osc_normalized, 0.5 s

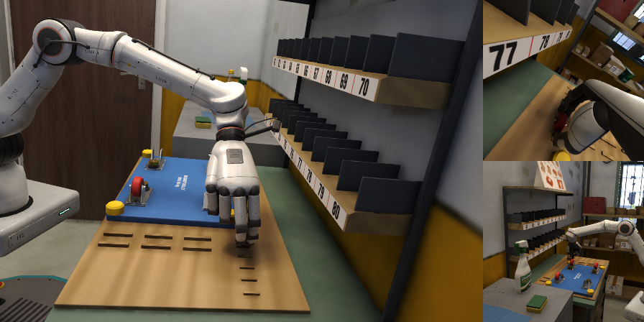R 770 -29 45, 11 4 -99, 35 -94 0, 46, tips 21 30 177, 34 99 178, 9 97 179, -14 57 94, -30 56 85. Base. Camera 888 -692 423, -20 93 -31, 96 24 12

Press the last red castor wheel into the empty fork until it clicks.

[-0.003, 0.000, 0.042, 0.000, 0.000, 0.000, 0.63, 0.022, 0.238, -0.085, -0.015, -0.135, -0.041, -0.006, -0.117, -0.050, 0.001, 0.003, -0.044, 0.006, 0.007, -0.036, 0.000, 0.000, 0.000]
